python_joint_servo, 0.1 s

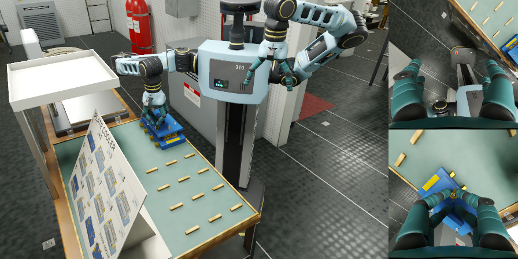R joints 86 65 -69 124 -82 105 -40, 385 -233 123, 0 0 -100, 17 -99 0, 6, tips 19 -11 131, 19 11 131, -19 11 131, -19 -11 131. L joints 157 39 -118 96 -40 104 -39, 372 175 341, 0 0 -100, 0 -100 0, 112, tips 19 66 131, 19 -66 131, -19 -66 131, -19 66 131. Torso joints 623. Base. Camera 1203 235 710, -77 -29 -56, -34 94 -2
right.servo_j([1.501, 1.128, -1.210, 2.163, -1.429, 1.833, -0.693])
right.gripper.move(0.006)
right.move_thumb(0.019, -0.011, 0.131)
right.move_index(0.019, 0.011, 0.131)
right.move_middle(-0.019, 0.011, 0.131)
right.move_ring(-0.019, -0.011, 0.131)
left.servo_j([2.737, 0.679, -2.060, 1.679, -0.692, 1.818, -0.685])
left.gripper.move(0.112)
left.move_thumb(0.019, 0.066, 0.131)
left.move_index(0.019, -0.066, 0.131)
left.move_middle(-0.019, -0.066, 0.131)
left.move_ring(-0.019, 0.066, 0.131)
torso.move(0.623)
base.move(0.000, 0.000, 0.000)

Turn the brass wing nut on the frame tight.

right.servo_j([1.506, 1.094, -1.221, 2.100, -1.384, 1.890, -0.662])
right.gripper.move(0.000)
right.move_thumb(0.019, -0.007, 0.130)
right.move_index(0.019, 0.005, 0.128)
right.move_middle(-0.019, 0.007, 0.129)
right.move_ring(-0.019, -0.006, 0.129)
